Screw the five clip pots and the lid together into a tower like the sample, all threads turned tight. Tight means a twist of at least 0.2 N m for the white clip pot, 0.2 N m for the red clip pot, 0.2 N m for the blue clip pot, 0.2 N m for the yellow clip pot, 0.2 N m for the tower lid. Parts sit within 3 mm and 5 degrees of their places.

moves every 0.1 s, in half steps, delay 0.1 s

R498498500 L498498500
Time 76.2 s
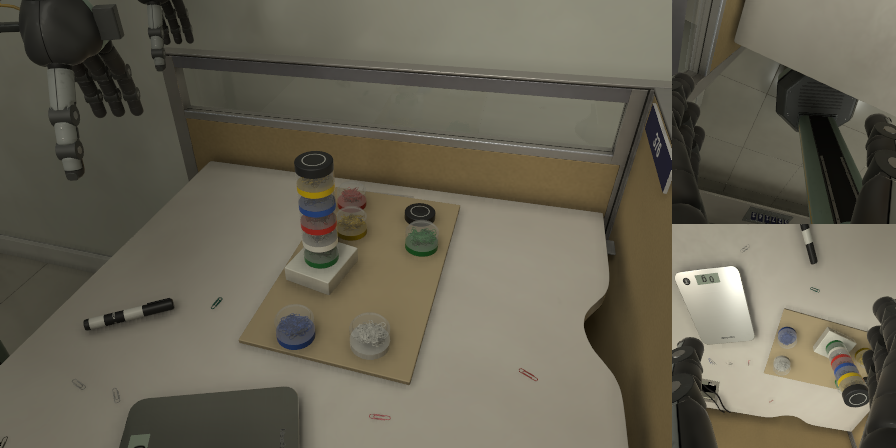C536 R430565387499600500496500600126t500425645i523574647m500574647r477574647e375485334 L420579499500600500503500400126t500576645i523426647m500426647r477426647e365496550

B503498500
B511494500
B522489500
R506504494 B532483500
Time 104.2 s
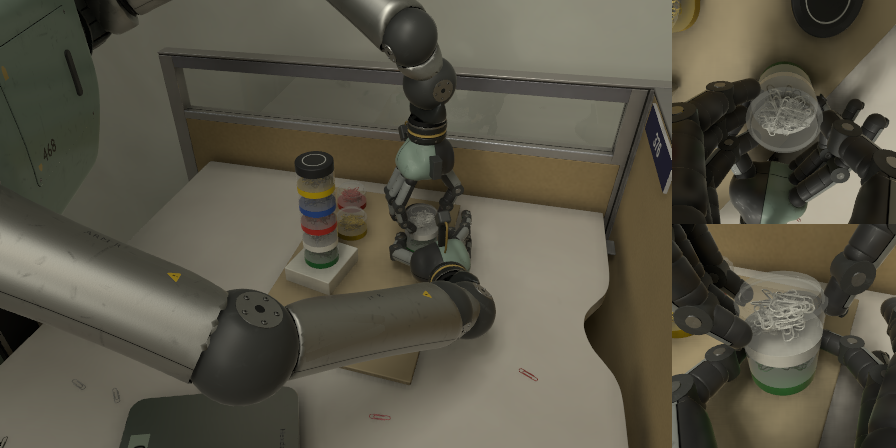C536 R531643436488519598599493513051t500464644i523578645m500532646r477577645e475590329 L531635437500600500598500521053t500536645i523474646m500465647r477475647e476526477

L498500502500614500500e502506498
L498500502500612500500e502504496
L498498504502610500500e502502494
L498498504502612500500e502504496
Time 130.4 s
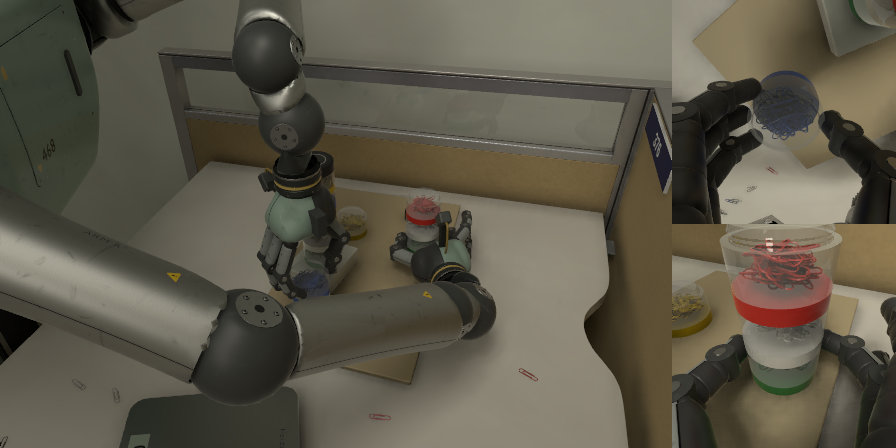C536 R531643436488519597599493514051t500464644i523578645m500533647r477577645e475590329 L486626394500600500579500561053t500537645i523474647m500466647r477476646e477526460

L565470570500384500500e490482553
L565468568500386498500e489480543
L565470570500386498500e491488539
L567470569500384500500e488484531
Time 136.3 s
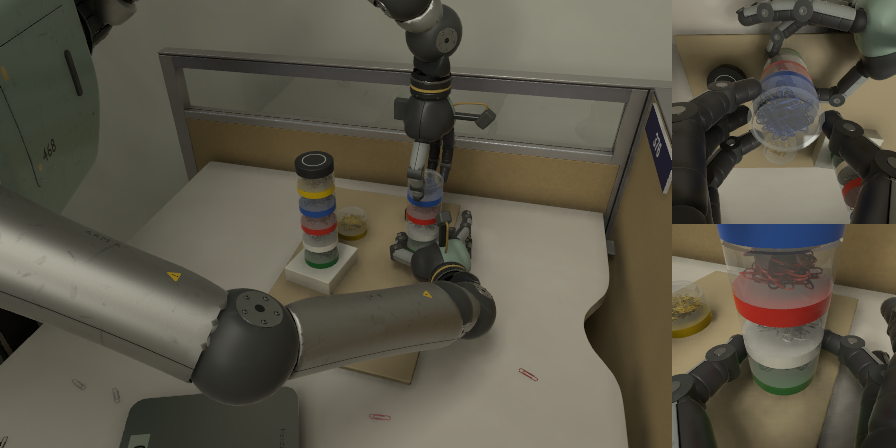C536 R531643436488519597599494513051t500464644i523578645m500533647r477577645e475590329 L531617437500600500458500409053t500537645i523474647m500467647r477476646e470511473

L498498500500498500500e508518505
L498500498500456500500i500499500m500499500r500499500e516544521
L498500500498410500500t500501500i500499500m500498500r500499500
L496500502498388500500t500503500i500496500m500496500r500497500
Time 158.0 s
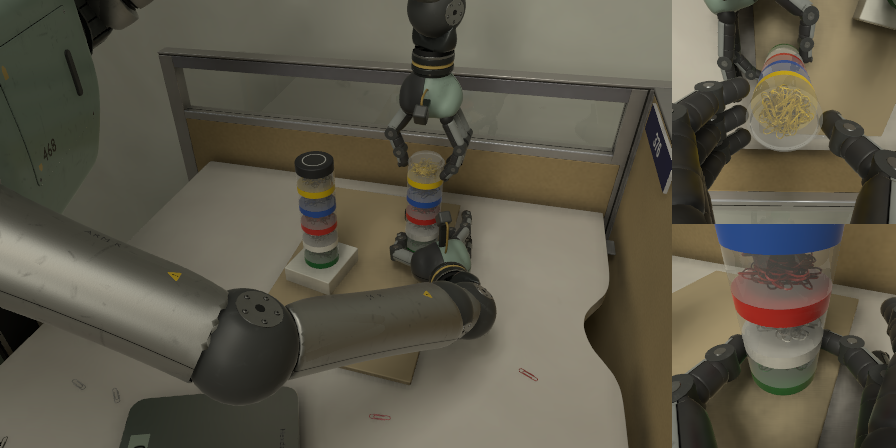C536 R531643436488519597599493514051t500464644i523578645m500532646r477577645e475590329 L531609437500600500407500538055t500537645i523466647m500464646r477466647e472519479

L498498500500506500500t500501500i500505500r500505500
L496498500500508500500i500505500r500505500
L496498500500508500500i500505500r500505500
L498498500500514500500i500502500m500500499r500505500
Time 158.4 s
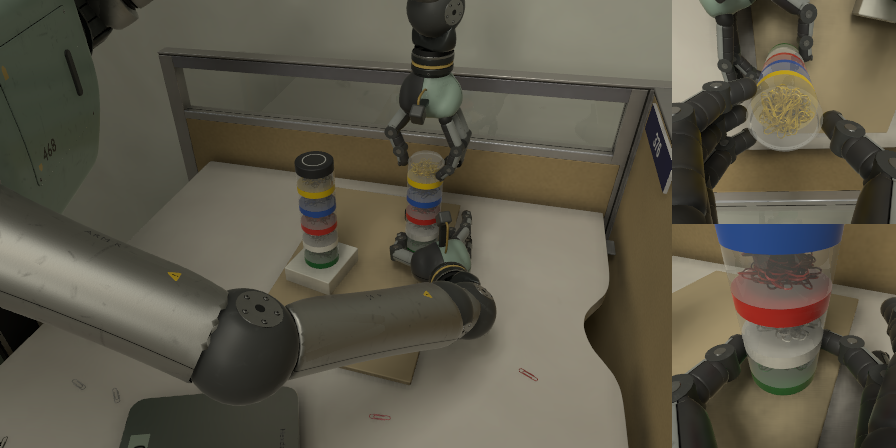C536 R531643436488519597599493513051t500464644i523578645m500532646r477577645e475590329 L532609437500600500409500542057t500538645i523471647m500464647r477471647e472518480

L498500498500552500500i500500499r500505500e497488486
L498500498500594500500r500505500
L496498498500612500500t500497500i500503500m500502500r500501500
L496498498500616500500t500492499i500507499m500505500r500501499
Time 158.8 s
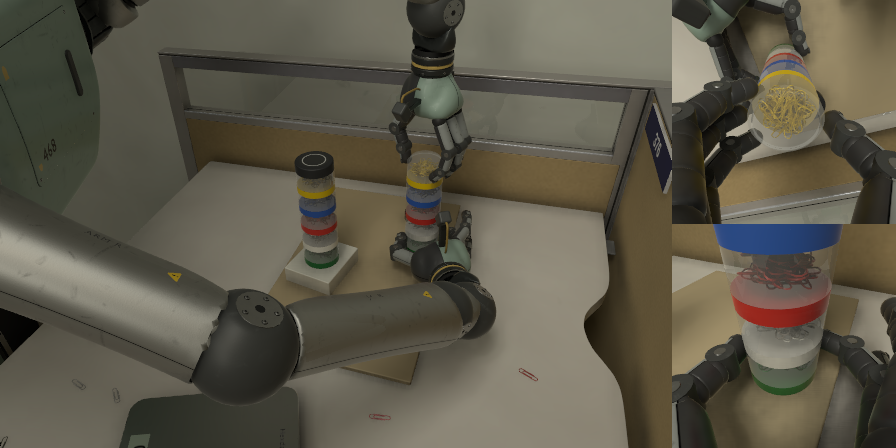C536 R531643436488519597599493514051t500464644i523578645m500532646r477577645e475590329 L532609437500600500432500573057t500539645i523471647m500464646r477477647e471516478

L496498500500618500500t500487498i500508499m500507500r500504499e490474479
L496498500500616500500i500508498m500506499r500505498e493482484
L496498500500614498500t500487498i500509498m500507499r500507498e499496492
L496500500500616498500e502500496
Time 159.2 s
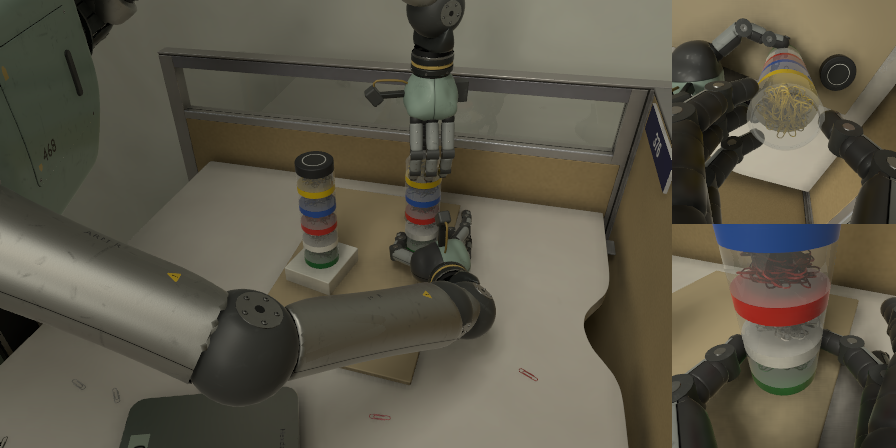C536 R531643436488519598599493513050t500464644i523578645m500532646r477577645e475590329 L531609437500600500512500599053t500537645i523472647m500466647r477477646e469511475

L496498502502616500500r500506499e502502496
L496498502502616500500i500509498e504504496
L496500500500616500500
L496500502500616500500e502500494
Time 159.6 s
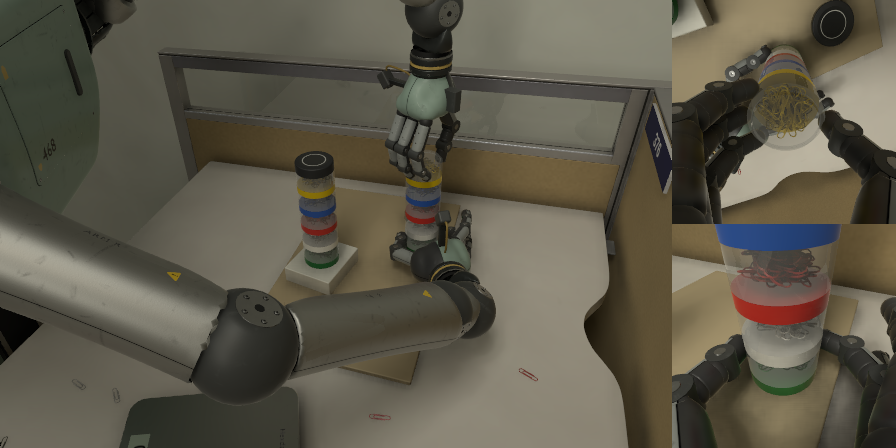C536 R531643436488519598599493513051t500464644i523578645m500532646r477577645e475590329 L531609437500600500583500555053t500537645i523473647m500466647r477478646e469510476

L498500502500616500500e504508498
L498500502500614500500e502504496
L498500502502616498500e502500494
L498500502502612498500e504504496
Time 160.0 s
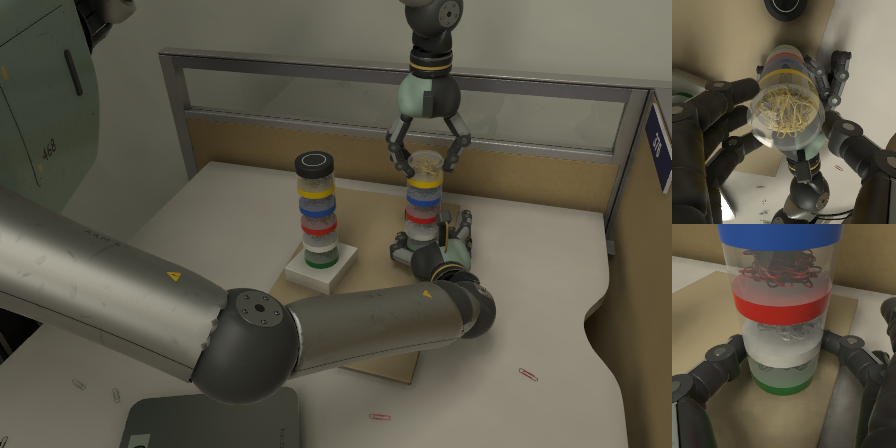C536 R531643436488519598599493513051t500464644i523578645m500532646r477577645e475590329 L531609437499600500596500472053t500537645i523473647m500466647r477478647e468510475

L500500502500610500500e504508498
L500500502500610500500e504504494
L500498502500610500500e504504494
L500500502500612500500e506508496
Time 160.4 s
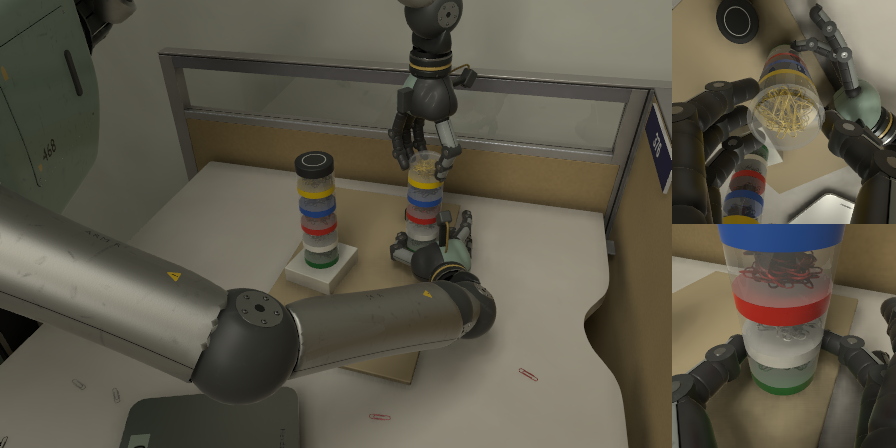C536 R532643436488519597599494513051t500464644i523578645m500532646r477577645e475590329 L531609437500600500544500410053t500537645i523473647m500466647r477478647e468509475

L500500500500598500500e508514501
L500500500500580498500e510518503
L500500500500566500500e506514502
L498498500500552500500
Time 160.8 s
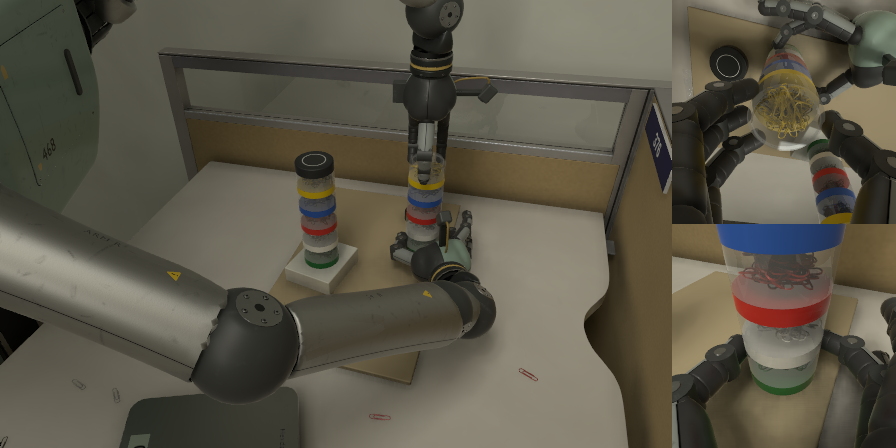C536 R532643436488519598599494513051t500464644i523578645m500532646r477577645e475590329 L531609437500600500474500403053t500537645i523473647m500466647r477478646e469511476

L500498498500534500500
Lr500503499
hold
L498500500
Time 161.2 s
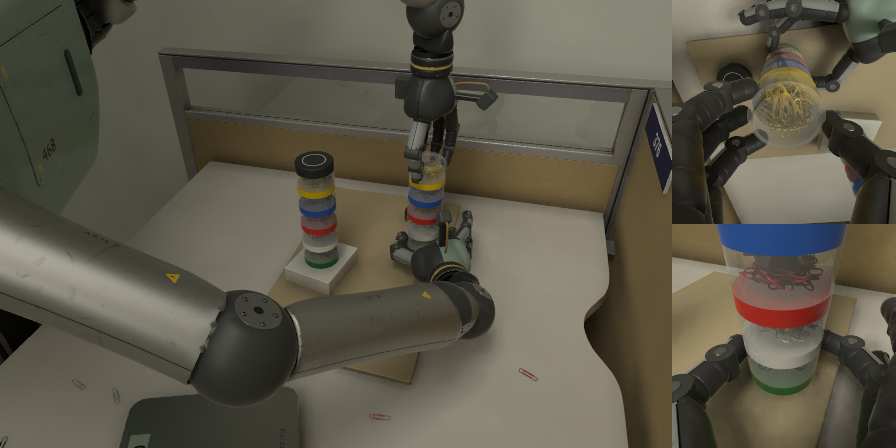C536 R532643436489519598599494512051t500464644i523578645m500532646r477577645e475590329 L531609438500600500451500413052t500537645i523472647m500467646r477481646e469511476

Lt500488498m500505499r500501500
L498498500500504500500t500495499i500504499m500502500r500501500
L498498498500506500500t500501500i500499500m500499500r500499500
L500496498500508498500
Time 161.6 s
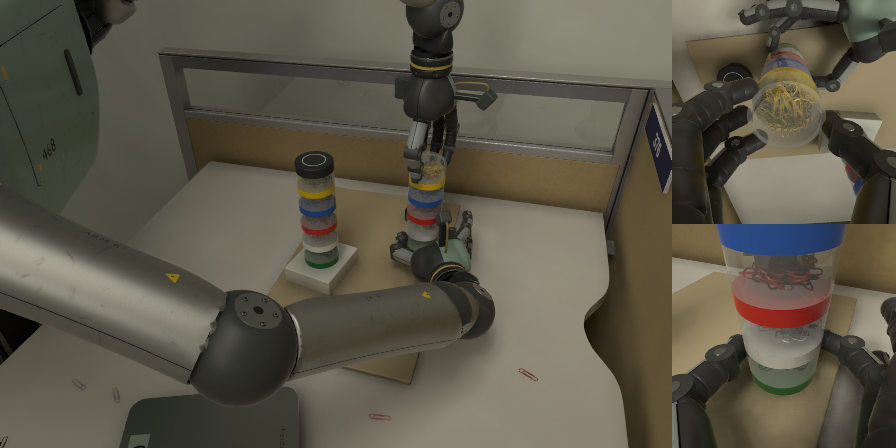C536 R532643436489519598599494512051t500464644i523578645m500532646r477577645e475590329 L531609438500600500450500413053t500537645i523472647m500467646r477480646e469511476

L498496498500508498500i500499500m500499500r500499500
L498480500500496500500t500501500i500499500m500499500r500499500
L498458500500480500500t500501500i500498500m500498500r500498500
L498432500500452500500t500505500i500494500m500494500r500493500
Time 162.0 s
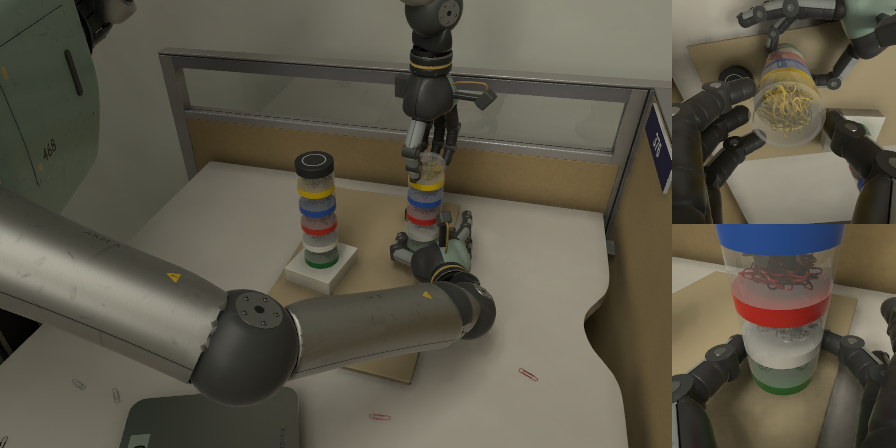C536 R532643436488519598599494513051t500464644i523578645m500532646r477577645e475590329 L531609437500600500447500415056t500539645i523471647m500466647r477479646e468510476

L498416500500422500500t500508500i500488500m500491500r500485500
L521448513498400500500t500511500i500486500m500489500r500480500
L552504530498390502500i500488500m500491500r500481500
L563554542500386502500t500505500m500495500
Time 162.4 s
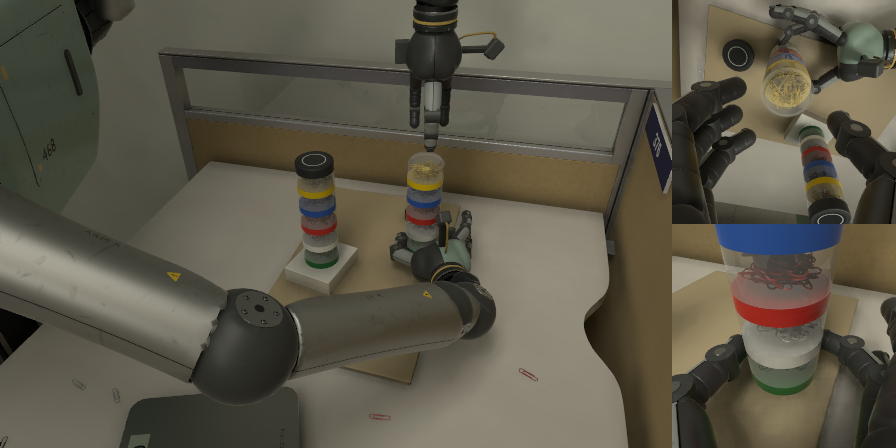C536 R531643436488519597599493513051t500464644i523578645m500532646r477577645e475590329 L533594438501600500498500400070t500545645i523461647m500458647r477467647e467507475

L555580542500388502500t500501500m500499500
L525590544500386500500t500499500
L492592551500386500500t500498500
L468586554502390498500e499548576
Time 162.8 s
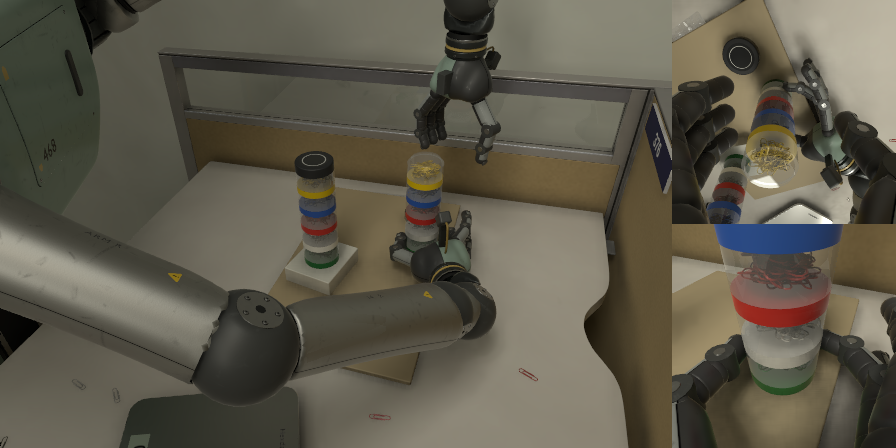C536 R531643436488519597599494514051t500464644i523578645m500532646r477577645e475590329 L545607446499600500566500425079t500550645i523454647m500453647r477455647e475523473

L455578549502396500500e489538577
L456562535500414500500
L464552525500430500500
L477532514500456500500e496518522
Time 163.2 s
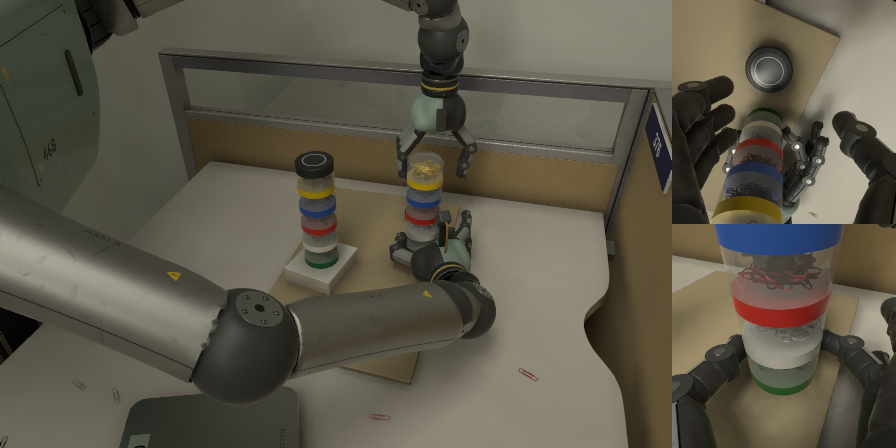C536 R531643436488519597599493514051t500464644i523578645m500532646r477577645e475590329 L537626457500600500600500502077t500548645i523454647m500454647r477454647e474533490

L490510505500482500500
hold
L498498498
hold
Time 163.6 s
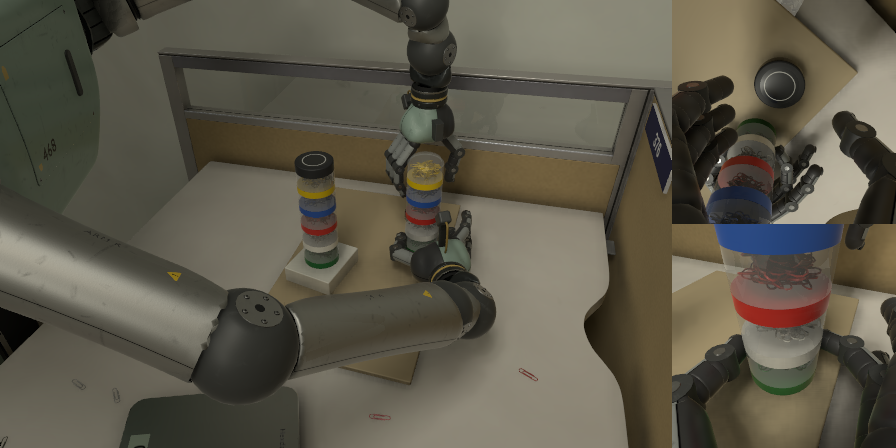C536 R531643436488519597599493514051t500464644i523578645m500532646r477577645e475590329 L534630459500600500598500522077t500548645i523454647m500454647r477454647e473535494

L496518498
L494546498
L494560498
L494556498
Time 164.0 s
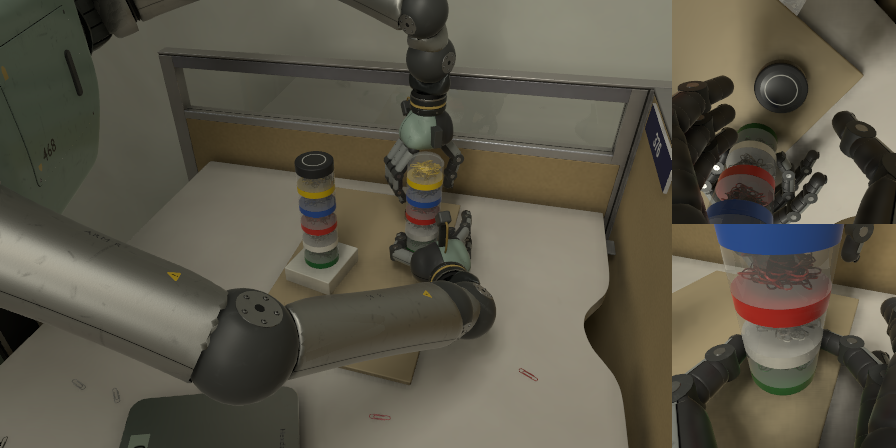C536 R531643436488519597599493514051t500464644i523578645m500532646r477577645e475590329 L534635459500600500598500522077t500548645i523454647m500454647r477454647e473537494

L494546498
L494538498
L496524498
hold
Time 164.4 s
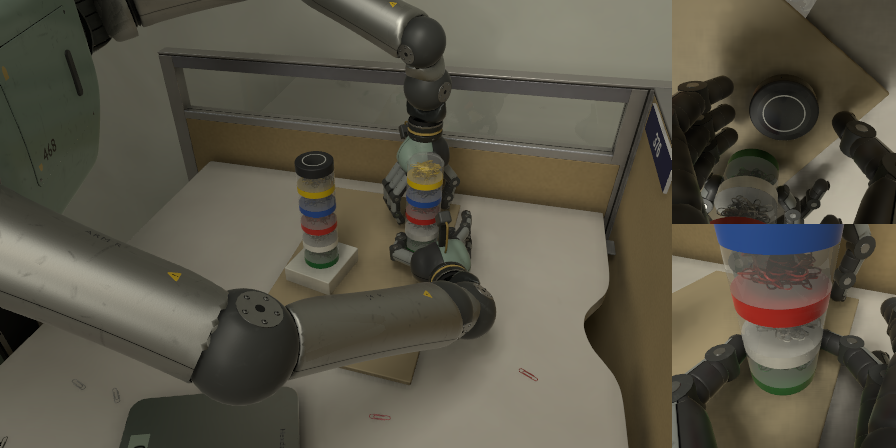C536 R531643436488519597599493514051t500464644i523578645m500532646r477577645e475590329 L533646459500600500598500522077t500548645i523454647m500454647r477454647e475544494

hold
L498498500
hold
Lt500498500i500502500m500502500r500503500
Lt500495500i500504500m500505500r500505500
hold
